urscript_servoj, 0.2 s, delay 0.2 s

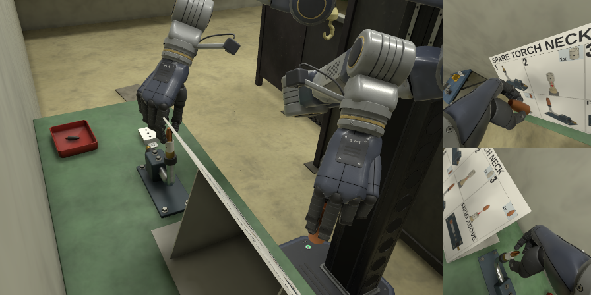R joints 40 101 -94 102 80 -51 34, 509 -68 186, 0 -1 -100, 82 57 0, 12, tips 14 27 124, 15 67 126, 7 43 74, -10 41 65, -21 39 59. L joints -55 65 63 128 -69 -92 -21, 402 268 207, 0 0 -100, -77 -64 0, 17, tips 17 -29 124, 24 -62 126, 6 -61 126, -10 -43 56, -22 -42 51. Torso joints 572. Base. Camera 720 545 607, -39 -72 -58, -89 45 4
servoj([0.6910, 1.7670, -1.6478, 1.7719, 1.3979, -0.8985, 0.5922]) # right
rq_move(222) # right
set_thumb([0.014, 0.027, 0.124]) # right
set_index([0.015, 0.067, 0.126]) # right
set_middle([0.007, 0.043, 0.074]) # right
set_ring([-0.010, 0.041, 0.065]) # right
set_little([-0.021, 0.039, 0.059]) # right
servoj([-0.9559, 1.1294, 1.0959, 2.2392, -1.2017, -1.6047, -0.3583]) # left
rq_move(211) # left
set_thumb([0.017, -0.029, 0.124]) # left
set_index([0.024, -0.062, 0.126]) # left
set_middle([0.006, -0.061, 0.126]) # left
set_ring([-0.010, -0.043, 0.056]) # left
set_little([-0.022, -0.042, 0.051]) # left
set_torso([0.572])
set_base([0.000, 0.000, 0.0000])

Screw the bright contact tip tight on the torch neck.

servoj([0.6870, 1.6156, -1.5301, 1.5299, 1.8750, -1.0196, -0.4486]) # right
rq_move(223) # right
set_thumb([0.015, 0.027, 0.124]) # right
set_index([0.015, 0.067, 0.125]) # right
set_middle([0.006, 0.043, 0.073]) # right
servoj([-0.9525, 1.1349, 1.0886, 2.2379, -1.2084, -1.6078, -0.3613]) # left
rq_move(250) # left
set_thumb([0.017, -0.045, 0.120]) # left
set_index([0.022, -0.052, 0.123]) # left
set_middle([0.006, -0.054, 0.123]) # left
set_ring([-0.010, -0.044, 0.056]) # left
set_torso([0.570])
